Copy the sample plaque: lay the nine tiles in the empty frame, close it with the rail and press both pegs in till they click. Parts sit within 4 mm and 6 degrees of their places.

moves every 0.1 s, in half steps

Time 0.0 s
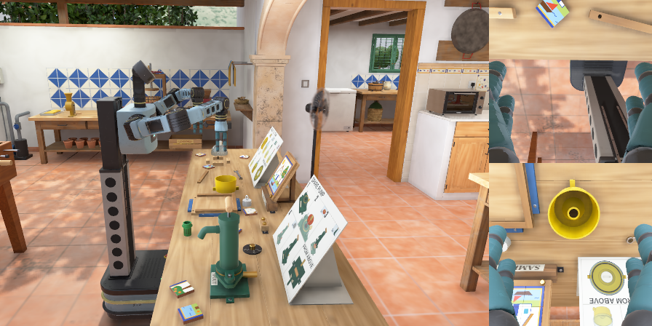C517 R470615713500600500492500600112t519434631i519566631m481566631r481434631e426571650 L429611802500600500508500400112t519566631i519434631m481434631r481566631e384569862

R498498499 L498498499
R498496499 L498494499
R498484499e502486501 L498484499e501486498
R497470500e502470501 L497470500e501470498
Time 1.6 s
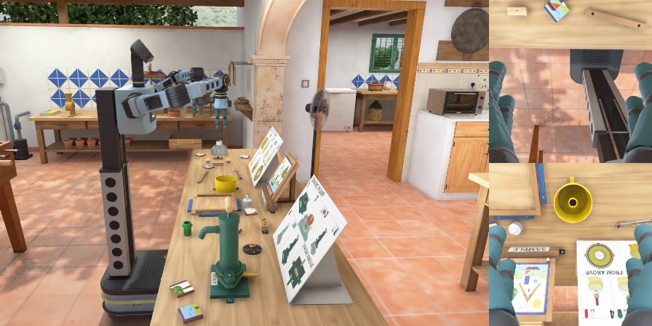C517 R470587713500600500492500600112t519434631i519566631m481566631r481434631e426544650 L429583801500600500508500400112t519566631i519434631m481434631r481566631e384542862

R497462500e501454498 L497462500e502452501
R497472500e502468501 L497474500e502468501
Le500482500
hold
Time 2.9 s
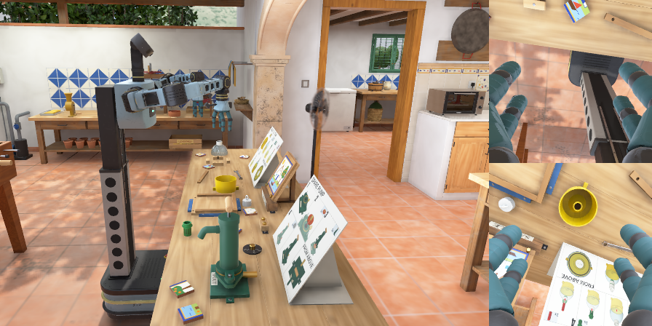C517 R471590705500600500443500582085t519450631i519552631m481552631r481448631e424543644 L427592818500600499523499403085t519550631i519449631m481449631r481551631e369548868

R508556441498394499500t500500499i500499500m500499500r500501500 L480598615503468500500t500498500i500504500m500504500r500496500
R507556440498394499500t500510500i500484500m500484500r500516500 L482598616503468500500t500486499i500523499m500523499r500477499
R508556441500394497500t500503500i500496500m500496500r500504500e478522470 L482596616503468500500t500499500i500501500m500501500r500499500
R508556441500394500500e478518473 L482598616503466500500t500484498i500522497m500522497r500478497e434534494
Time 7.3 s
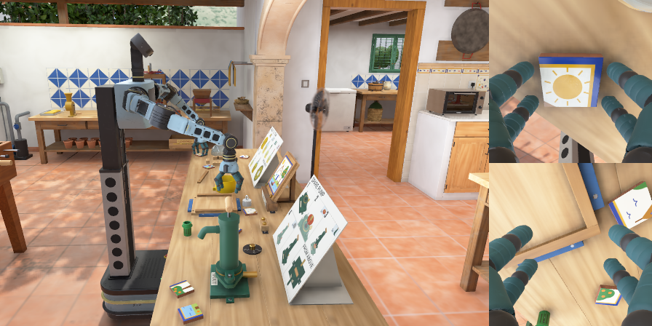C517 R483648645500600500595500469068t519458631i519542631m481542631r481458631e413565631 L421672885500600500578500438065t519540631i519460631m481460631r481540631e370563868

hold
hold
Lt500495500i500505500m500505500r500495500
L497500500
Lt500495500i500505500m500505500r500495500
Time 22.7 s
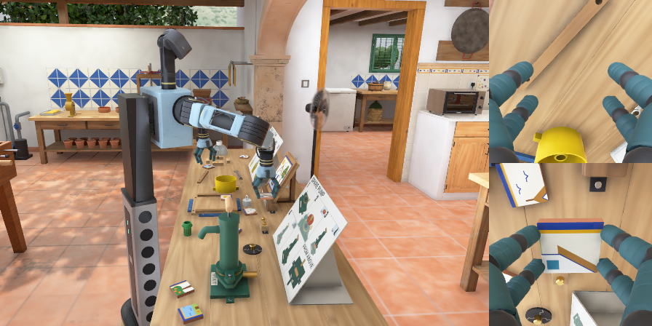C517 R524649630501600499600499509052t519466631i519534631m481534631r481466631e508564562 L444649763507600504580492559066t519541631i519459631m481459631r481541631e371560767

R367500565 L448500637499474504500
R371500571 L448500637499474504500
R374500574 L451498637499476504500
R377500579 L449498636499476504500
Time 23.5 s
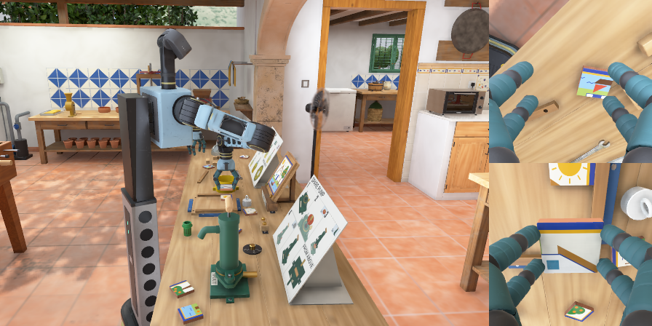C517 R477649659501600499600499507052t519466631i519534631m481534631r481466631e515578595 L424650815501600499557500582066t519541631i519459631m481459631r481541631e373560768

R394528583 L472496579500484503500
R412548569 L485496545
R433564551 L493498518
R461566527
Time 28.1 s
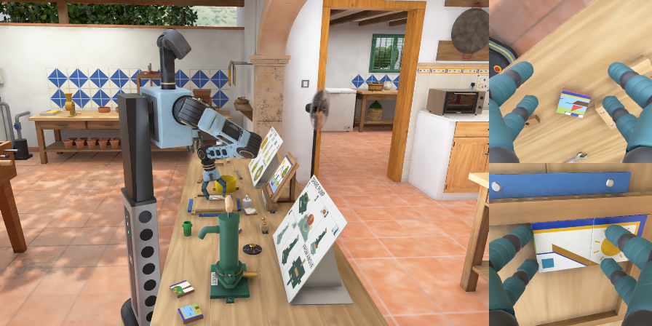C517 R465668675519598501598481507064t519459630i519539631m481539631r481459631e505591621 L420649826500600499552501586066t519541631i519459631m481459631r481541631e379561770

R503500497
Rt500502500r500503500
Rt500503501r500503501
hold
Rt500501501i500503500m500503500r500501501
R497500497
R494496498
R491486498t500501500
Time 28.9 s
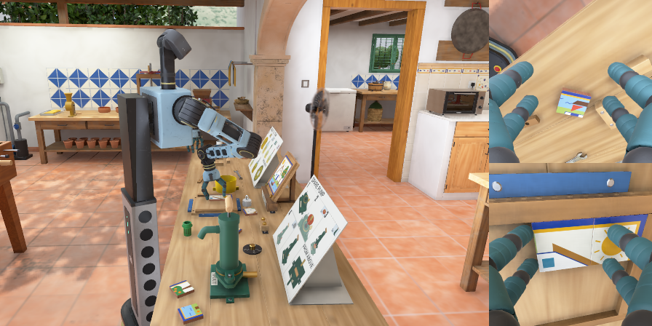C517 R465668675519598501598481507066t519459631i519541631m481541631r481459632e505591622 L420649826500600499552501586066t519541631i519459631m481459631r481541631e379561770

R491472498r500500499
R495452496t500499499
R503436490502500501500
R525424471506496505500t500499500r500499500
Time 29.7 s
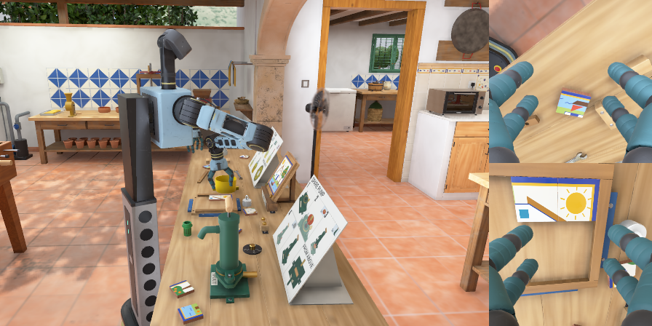C517 R476650664513598512598486511067t519459631i519542631m481542631r481458631e516578599 L420649826500600499552501586066t519541631i519459631m481459631r481541631e379561770

R600494396521486515500
R599498397521486515500
R597500399521488513500
R596498403521488513500
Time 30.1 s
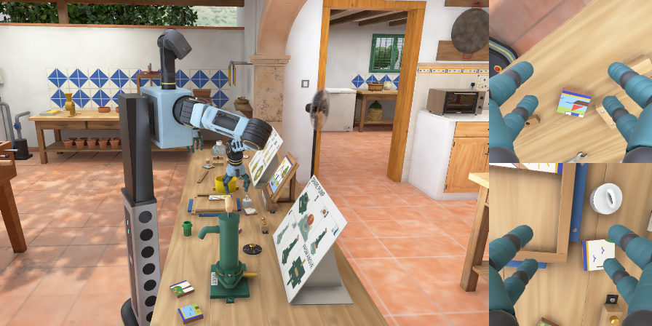C517 R493649647501597525598494519067t519459631i519542631m481542631r481458631e508567564 L420649825500600499552501586066t519541631i519459631m481459631r481541631e379561770

R591500409518490513500
R576500423516490512500
R559500440512492508500
R537500463507494504500
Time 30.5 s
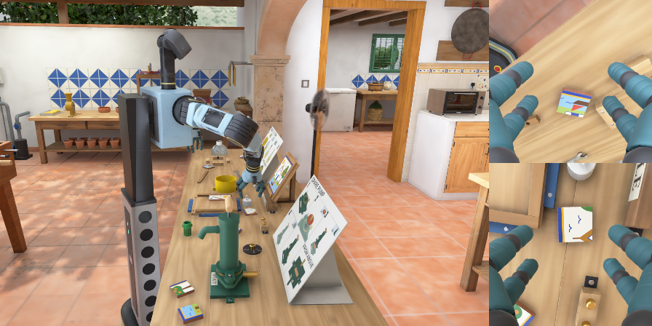C517 R508649633492593535597499524067t519459631i519542631m481542631r481458631e496561548 L420649825500600499552501586066t519541631i519459631m481459631r481541631e380561770

hold
hold
hold
hold
hold
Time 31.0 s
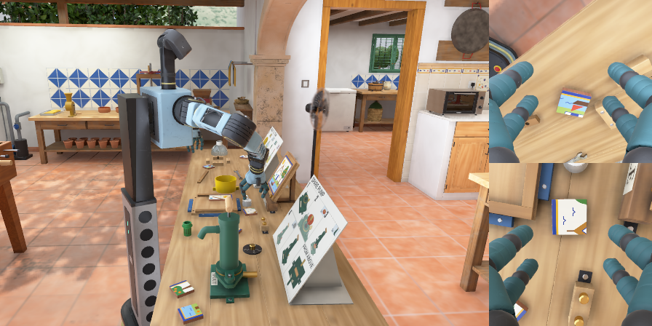C517 R510649631491593536597500526067t519459631i519542631m481542631r481458631e495561547 L420649825500600499552501586066t519541631i519459631m481459631r481541631e379561770

hold
R497500497
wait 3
R495520509t500501500i500498500m500498500r500502500
R493542518t500505500i500492500m500492500r500507500
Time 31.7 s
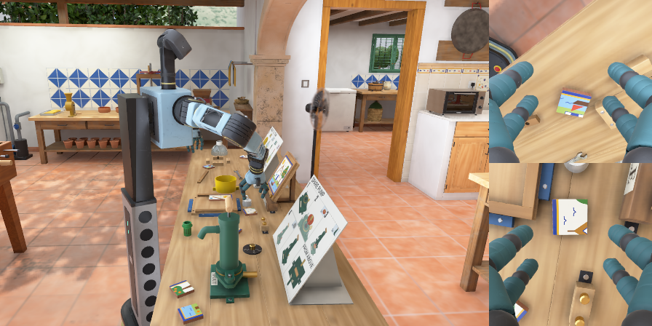C517 R510650632491593536597500526067t519459631i519542631m481542631r481458631e496561548 L420649825500600499552501586066t519541631i519459631m481459631r481541631e379561770

R491562526t500501500i500498500m500498500r500501500e543518542
R492570530m500501500
R491572529i500503500m500503500
R491570526500502500500
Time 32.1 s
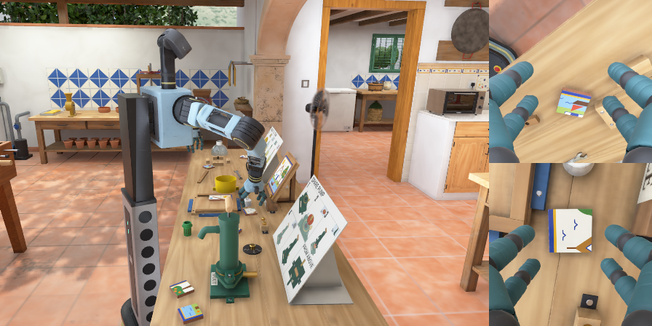C517 R508662637490593536597500526063t519460631i519539631m481539631r481460631e503566556 L420649826500600499552501586066t519541631i519459631m481459631r481541631e380561770

R492556522
R494542516
R496522507
hold
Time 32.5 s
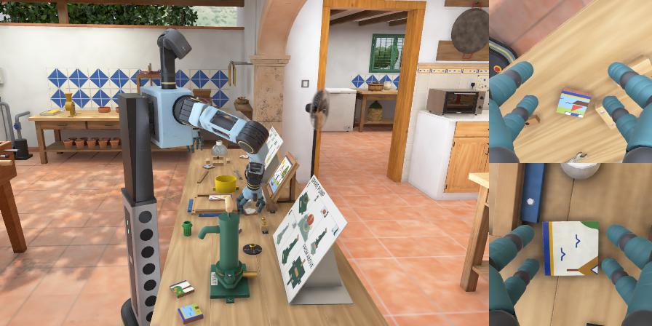C517 R507671641490593536597500525064t519460631i519540631m481540631r481460631e507570562 L420649826500600499552501586066t519541631i519459631m481459631r481541631e380561770

R498502499
hold
hold
R500500497t500505500i500495500m500495500r500505500
R501500498502498501500
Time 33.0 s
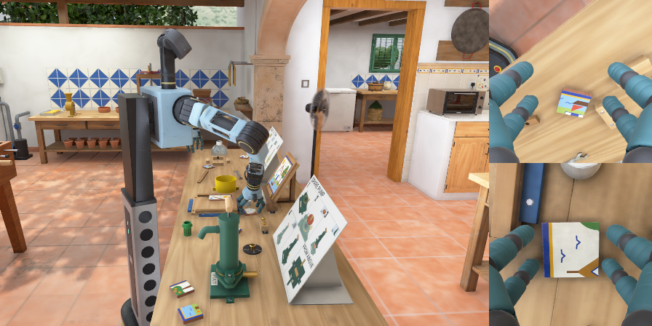C517 R507671641491593536597500525064t519460631i519540631m481540631r481460631e507570563 L420649825500600499552501586066t519541631i519459631m481459631r481541631e380561770

Rt500505500i500495500m500495500r500505500
Rt500504500i500495500m500495500r500505500
R500500497i500495500m500495500r500505500
Rt500506499i500490499m500489499r500511499
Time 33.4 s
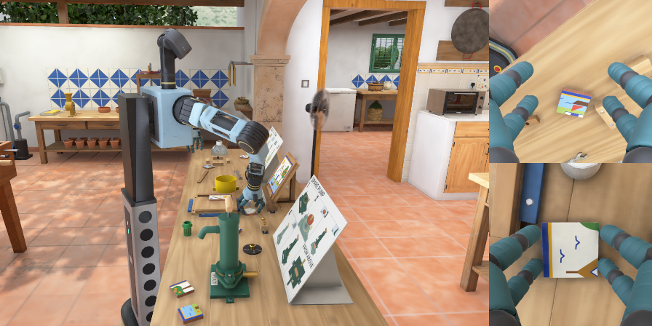C517 R507671641490593536597501526051t519466631i519534631m481535631r481464631e507570563 L420649825500600499552501586066t519541631i519459631m481459631r481541631e380561770

Rt500510498i500485497m500483497r500517497
R498500496r500517497
R497500482t500497501i500505501m500498500r500503500
R494500464m500498500r500503500
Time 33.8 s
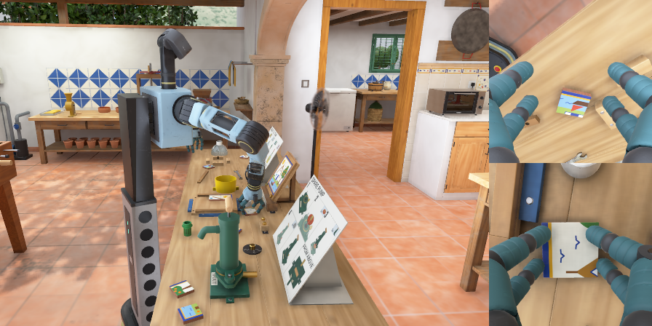C517 R507671640490593536597500526031t519474630i519522629m481534631r481465631e506570562 L420649826500600499552501586066t519541631i519459631m481459631r481541631e380561770

R494500452t500493501m500497500r500504500
R494500452i500505501
R495500466m500495500r500505500
Rr500506500
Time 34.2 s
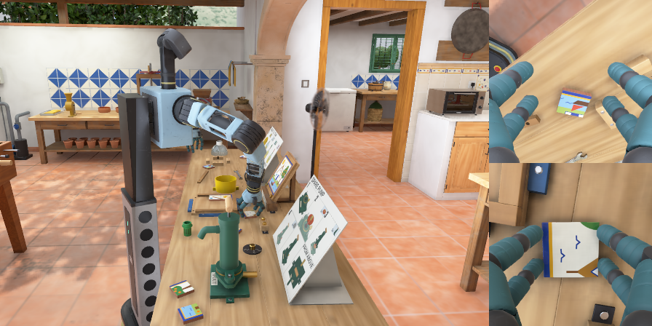C517 R507671632490593536597500526048t519468631i519532631m481535631r481465631e503568557 L420649825500600499552501586066t519541631i519459631m481459631r481541631e380561770

Rm500494500
Rm500493499r500507499
hold
Rt500493500i500507500m500499500r500500499
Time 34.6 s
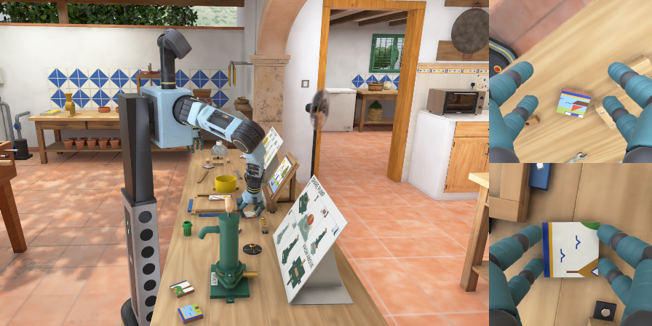C517 R507671632490593536597500526048t519467631i519532631m481535631r481465631e503568556 L420649826500600499552501586066t519541631i519459631m481459631r481541631e380561770

R498498499t500491500i500509500m500503500r500497500
Rm500504500r500496500
R498496499m500504500r500496500
R498498499498500499500t500499500m500504500r500496500
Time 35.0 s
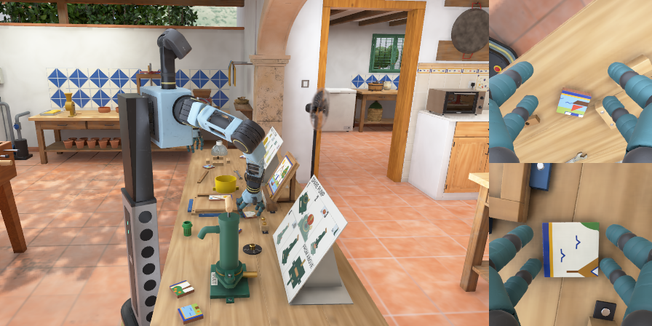C517 R507671632490593536597500526065t519459631i519540631m481539631r481461631e503568556 L420649825500600499552501586066t519541631i519459631m481459631r481541631e380561770

R497500500487500497500
R497504500474500493500i500501500
R499504502462500492500
R499506502459500489500e537510555
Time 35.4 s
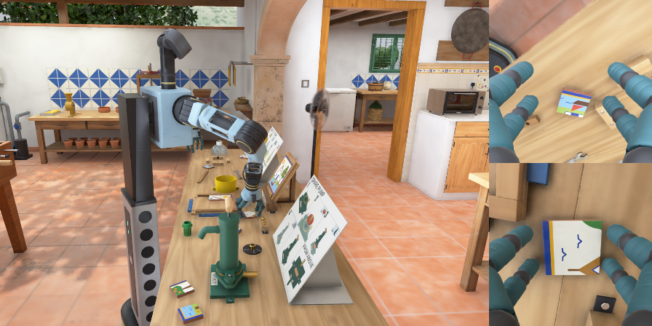C517 R506672632494598521597501526066t519459631i519541631m481541631r481460631e505569560 L420649825500600499552501586066t519541631i519459631m481459631r481541631e380561770

R500506503459500489500
R500504503462500489500
R499502502474500493500
R499500502487500497500
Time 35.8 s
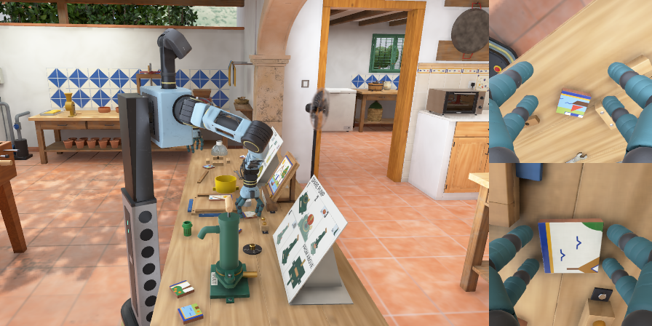C517 R506673632499600501597500526066t519459631i519541631m481541631r481459631e511571570 L420649826500600499552501586066t519541631i519459631m481459631r481541631e380561770

hold
hold
hold
R500500497t500505500i500495500m500495500r500505500
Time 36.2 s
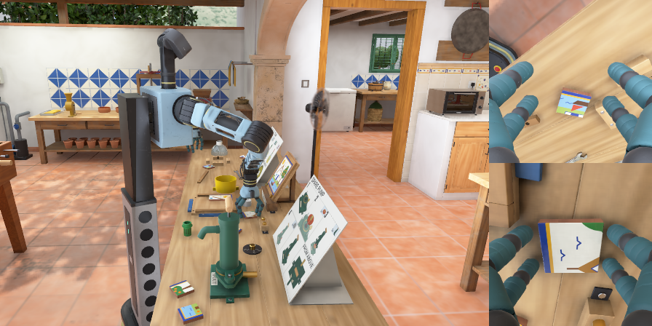C517 R506673632500600500597500526066t519459631i519541631m481541631r481460631e511571571 L420649825500600499552501586066t519541631i519459631m481459631r481541631e380561770

R501502496
Rt500505500
Rt500505500i500495500m500495500r500505500
Rt500505500i500495500m500495500r500505500
Rt500500501i500499500m500499500r500501500
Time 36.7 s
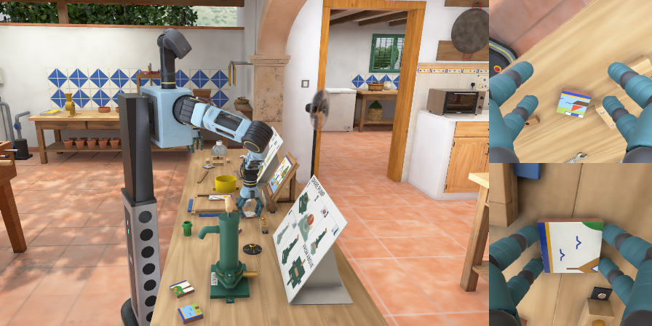C517 R507673632499600500597500526055t519465631i519536631m481536631r481465631e511571571 L420649826500600499552501586066t519541631i519459631m481459631r481541631e380561770

Rt500504499i500494499m500494499r500506499
Rt500508499i500487498m500487498r500513498
R498492499t500512498i500482497m500482497r500518497
R498480499i500482497m500482497r500517497
R498456499
R500434497500504500500
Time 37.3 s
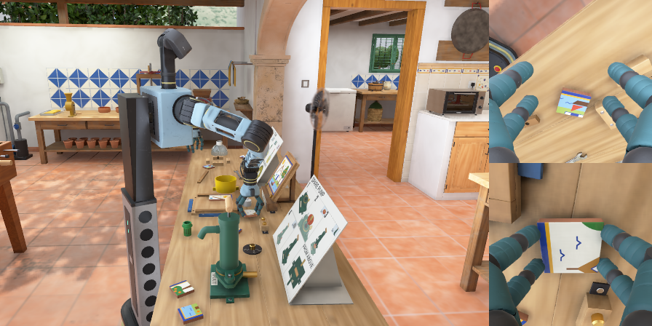C517 R507669632500600500597500526052t519466631i519534631m481534631r481466631e511570569 L420649826500600499552501586066t519541631i519459631m481459631r481541631e380561770

R501430496498522499500
R507436495498544499500
R519436493500572500500
R536434489500592500500
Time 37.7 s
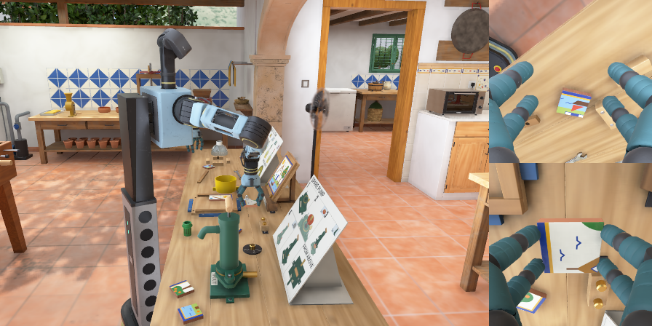C517 R508657631500600500600500502052t519466631i519534631m481534631r481466631e509566564 L420649826500600499552501586066t519541631i519459631m481459631r481541631e380561770

R557444483500604500500
R572460477500610500500
R583478474500612500500e495488490
R589490473500612500500e501488498
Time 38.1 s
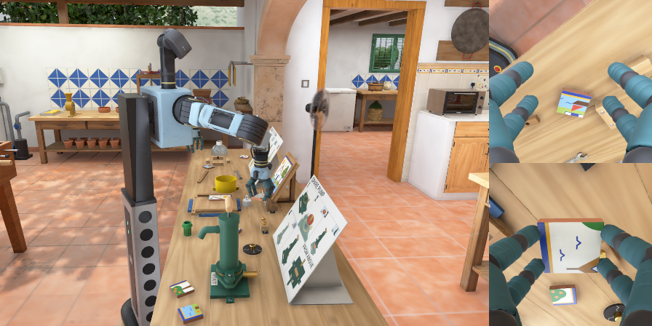C517 R520649628500600500580500440052t519466631i519534631m481534631r481466631e506563560 L420649825500600499552501586066t519541631i519459631m481459631r481541631e380561770

R592496473500610500500
R592498473498610499500
R590498472498610499500
R590498472498610499500
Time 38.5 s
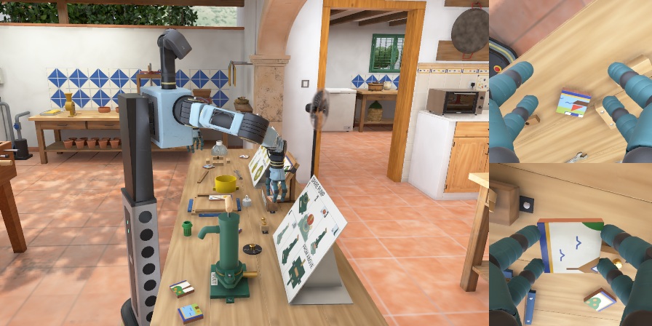C517 R537649624499600500523500403052t519466631i519534631m481534631r481466631e507562561 L420649825500600499552501586066t519541631i519459631m481459631r481541631e379561770

R589498473500610497500
R585498475500606497500
R573500476500590497500
R558500481500572497500
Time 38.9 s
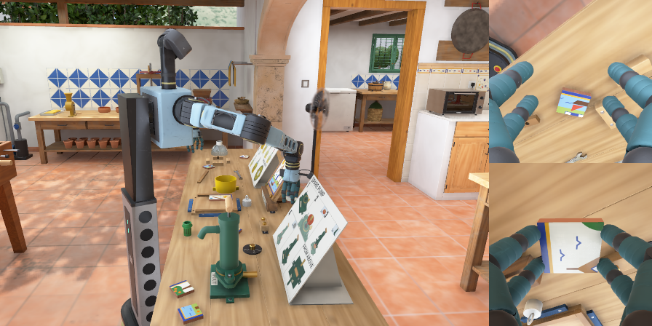C517 R551649621499600500465500407052t519466631i519534631m481534631r481466631e509563564 L420649825500600499552501586066t519541631i519459631m481459631r481541631e379561770

R534500487498544499500
hold
R503498497
R498498499500500497500
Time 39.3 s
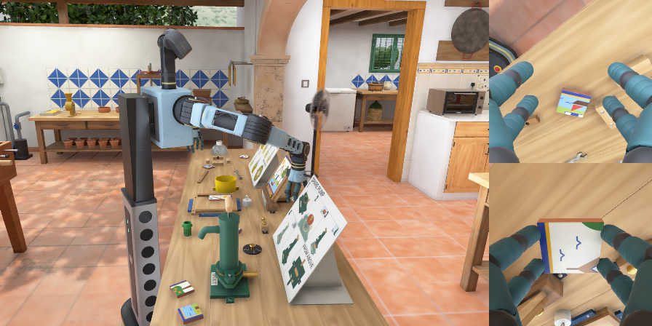C517 R557649619499600500442499419052t519466631i519534631m481534631r481466631e510564566 L420649825500600499552501586066t519541631i519459631m481459631r481541631e379561770

hold
hold
hold
B500503497
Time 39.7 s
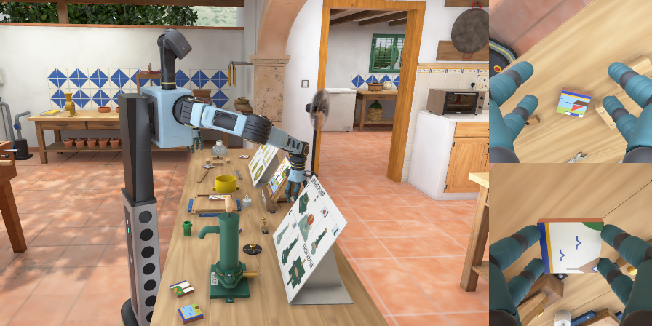C517 R557649619500600500442500419052t519466631i519534631m481534631r481466631e510564566 L420649825500600499552501586066t519541631i519459631m481459631r481541631e379561770

B500509493
B500515488
B500522482
B501528477
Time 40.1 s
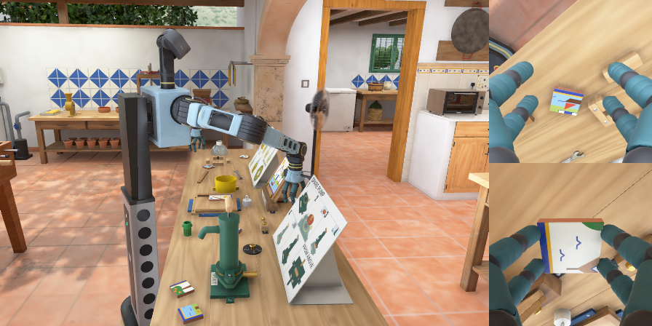C517 R554649619500600500440500420052t519466631i519534631m481534631r481466631e504564568 L423649829500600499554500584066t519541631i519459631m481459631r481541631e381561776

B501533473
R499498502 B501538469
B501544464
B501548460
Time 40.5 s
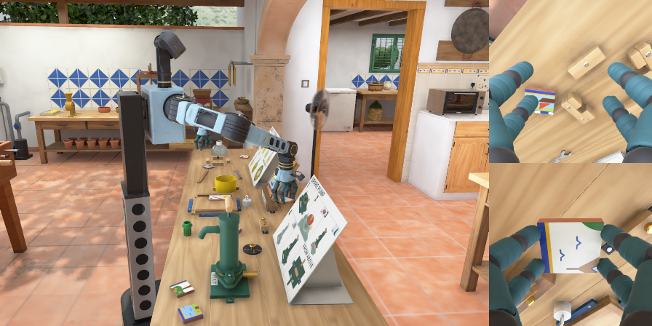C517 R543649620500600500432500427052t519466631i519534631m481534631r481466631e489564574 L434649842500600499562501578066t519541631i519459631m481459631r481541631e386561793

B502552457
B502556454
B502559452
B502562450
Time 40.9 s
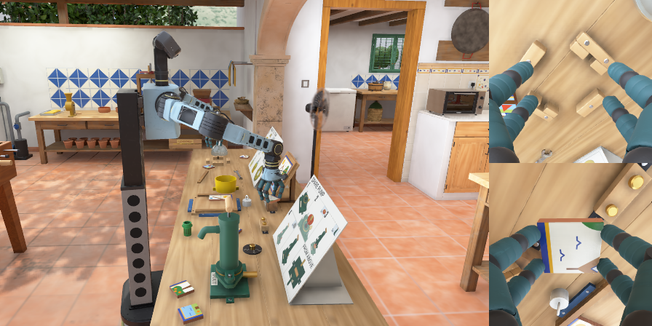C517 R528649623500600500422500437052t519466631i519534631m481534631r481466631e468564585 L451649859500600499573501569066t519541631i519459631m481459631r481541631e397561816

B503564448
B503565446
B503565445
B503566446
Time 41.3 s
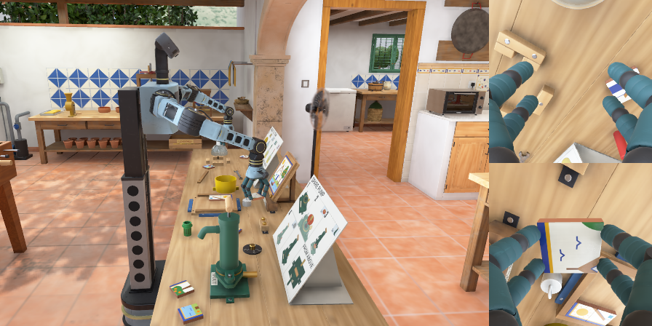C517 R513649629500600500414500449052t519466631i519534631m481534631r481466631e446564601 L471649873500600499582501558066t519541631i519459631m481459631r481541631e414561841

B503566446
B503565447
B503563448
B502560450
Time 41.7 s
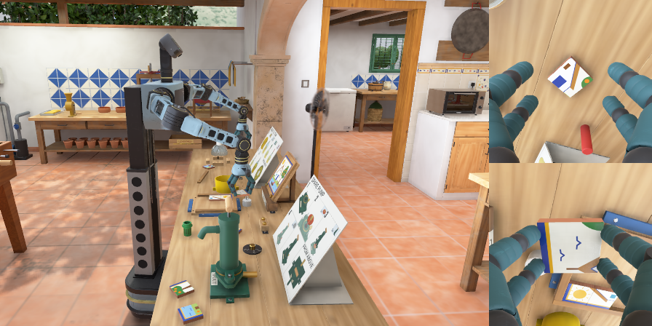C517 R497649638500600500407500464052t519466631i519534631m481534631r481466631e427564622 L496649886500600499590501543066t519541631i519459631m481459631r481541631e434561863

B502557453
B502554456
B502551458
B501546462
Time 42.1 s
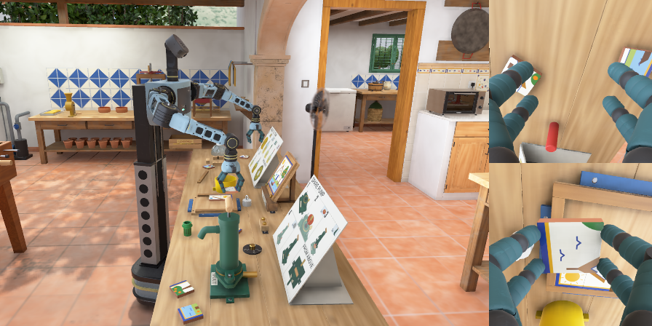C517 R484649649500600499402500479052t519466631i519534631m481534631r481466631e413564641 L522649893499600499596501528066t519541631i519459631m481459631r481541631e454561879

B501541466
L497496497501500498500 B501536470
B501531475
B500525480
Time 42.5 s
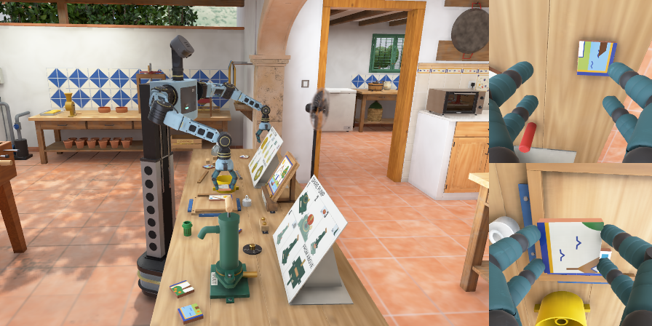C517 R477649656500600499401500488052t519466631i519534631m481534631r481466631e405564655 L537649896500600500598500519066t519541631i519459631m481459631r481541631e468561889

B500519484
B500513489
B500506495
hold
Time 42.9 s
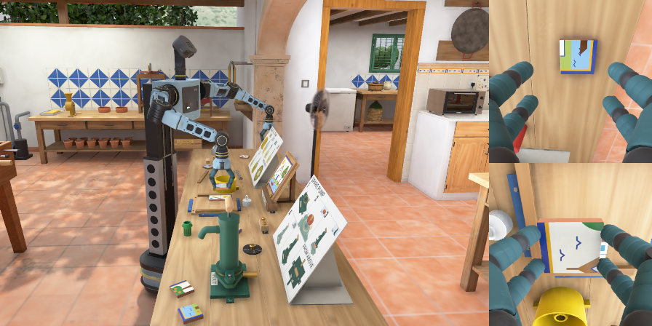C517 R474649659500600499400500492052t519466631i519534631m481534631r481466631e403564660 L543649897500600500599500516066t519541631i519459631m481459631r481541631e474561892

hold
hold
hold
hold
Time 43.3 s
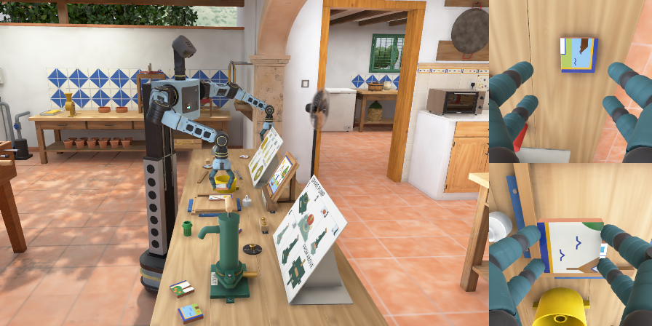C517 R474649659500600500400500492052t519466631i519534631m481534631r481466631e403564660 L543649896500600500599500516066t519541631i519459631m481459631r481541631e474561892

R498520506 L504520501t500499500i500501500m500501500r500499500
R496542507 L511542499
R497562510 L515564497
R499566510 L515576497
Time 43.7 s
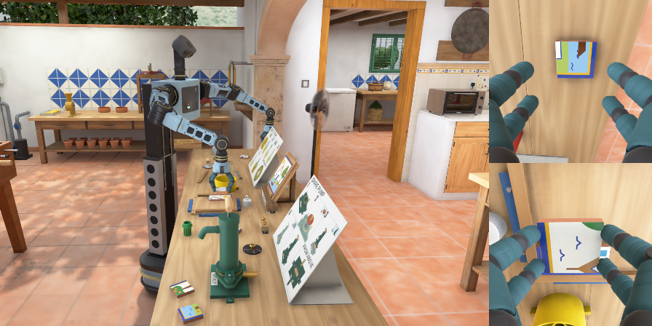C517 R474655660500600500400500492052t519466631i519534631m481534631r481466631e405566661 L545656896499600499599501516065t519541631i519459631m481459631r481541631e478564888

R498558509 L510580501
R495544509 L504576501
R495524506 L500562500
L497544500
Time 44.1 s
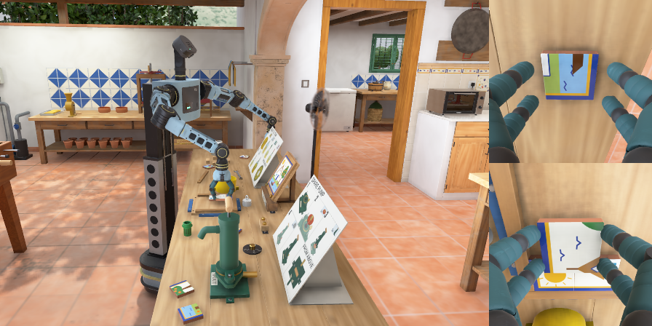C517 R474664661500600500400500492052t519466631i519534631m481534631r481466631e407570662 L546669897499600499599501516065t519541631i519459631m481459631r481541631e483574878

L497524497
hold
hold
L497498500
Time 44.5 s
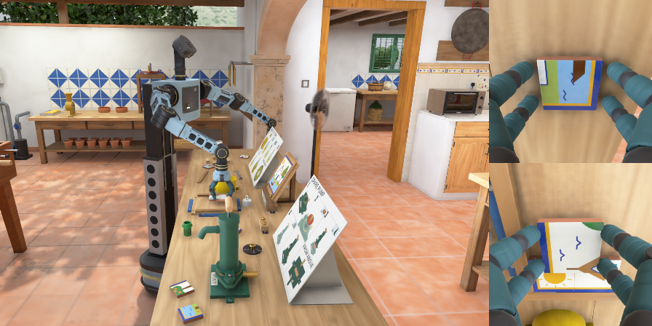C517 R474664662500600500400500492052t519466631i519534631m481534631r481466631e407570662 L546673896500600500599500516065t519541631i519459631m481459631r481541631e484578876

hold
R498500499 L497498500
R498504499
R497508497
R495510496
